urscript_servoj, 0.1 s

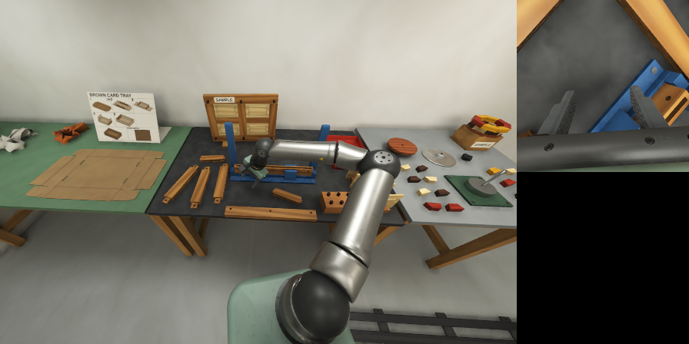R joints 51 73 85 113 106 -60 -68, 541 97 83, 14 29 -95, 77 57 29, 63. Torso joints 514. Base. Head -9 47. Camera 11 137 705, 67 -11 -73, -16 -99 0
servoj([0.8824, 1.2674, 1.4826, 1.9696, 1.8449, -1.0473, -1.1888])
rq_move(108)
set_torso([0.514])
set_base([0.000, 0.000, 0.0000])
set_head([-0.1586, 0.8190])

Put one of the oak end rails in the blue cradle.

servoj([0.7768, 1.2378, 1.4637, 1.9153, 1.8232, -1.0910, -1.2616])
set_base([0.000, 0.000, -0.0003])
